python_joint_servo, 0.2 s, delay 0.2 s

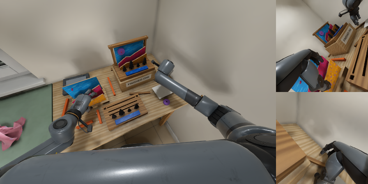R joints 26 36 -42 92 8 -79 99, 631 -232 48, 14 16 -98, 65 -76 -4, 43, tips 17 8 118, 28 91 125, 6 44 75, -13 40 67. L joints -34 68 -23 133 -50 -31 90, 409 240 114, 50 3 -86, -84 25 -48, 67, tips 17 -7 123, 28 -90 125, 6 -91 125, -13 -40 66. Torso joints 637. Base. Head -4 57. Camera 119 -5 638, 54 -4 -84, -8 -100 0
right.servo_j([0.455, 0.634, -0.727, 1.610, 0.147, -1.387, 1.731])
right.gripper.move(0.043)
right.move_thumb(0.017, 0.008, 0.118)
right.move_index(0.028, 0.091, 0.125)
right.move_middle(0.006, 0.044, 0.075)
right.move_ring(-0.013, 0.040, 0.067)
left.servo_j([-0.601, 1.195, -0.408, 2.318, -0.867, -0.548, 1.568])
left.gripper.move(0.067)
left.move_thumb(0.017, -0.007, 0.123)
left.move_index(0.028, -0.090, 0.125)
left.move_middle(0.006, -0.091, 0.125)
left.move_ring(-0.013, -0.040, 0.066)
torso.move(0.637)
base.move(0.000, 0.000, 0.000)
head.move(-0.076, 1.003)

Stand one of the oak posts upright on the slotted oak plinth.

right.servo_j([0.445, 0.629, -0.722, 1.594, 0.137, -1.358, 1.748])
right.gripper.move(0.018)
right.move_thumb(0.017, 0.026, 0.108)
right.move_index(0.026, 0.072, 0.109)
left.gripper.move(0.032)
left.move_thumb(0.017, -0.022, 0.124)
left.move_index(0.026, -0.071, 0.125)
left.move_middle(0.006, -0.071, 0.125)
